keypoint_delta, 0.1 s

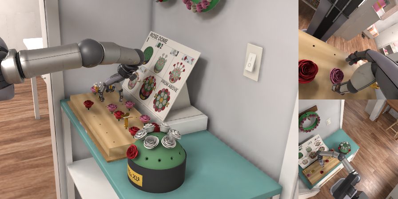R -138 552 1305, 0 100 -1, -100 0 6, 61, tips 13 2 104, 20 76 105, 5 76 105, -8 34 55. Base. Camera 1503, 1 39 92, 100 -3 0

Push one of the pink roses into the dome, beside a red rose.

R499507506494500500507499499t500503500i500499500m500499500r499500500 B500500500
